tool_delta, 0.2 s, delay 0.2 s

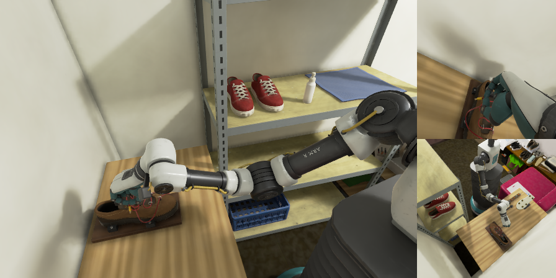R -277 542 387, -14 99 -1, -99 -14 1, 0, tips 18 37 106, 20 50 108, 7 44 64, -10 42 57, -21 41 52. Base. Camera 734, -4 62 78, 100 6 0

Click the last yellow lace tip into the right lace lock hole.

R443541515503475519500t500505498i500497498m500500500r500500500l500500500 B500500500
